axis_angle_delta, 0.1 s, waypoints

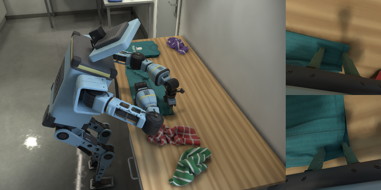R 351 -105 799, 0 0 -100, -3 -100 0, 47. L 543 -121 802, 0 0 -100, -5 -100 0, 47. Base. Camera 114 -1218 1893, 17 75 -64, 98 -22 0

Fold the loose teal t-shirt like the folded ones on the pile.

right position: 0.0 0.0 -0.3; rotation: -0.54 0.83 -0.11 0.3; gripper: 4.4
left position: 0.0 0.0 -0.6; rotation: -0.73 -0.16 -0.66 0.3; gripper: 4.4
base: 0.0 0.0 0.0
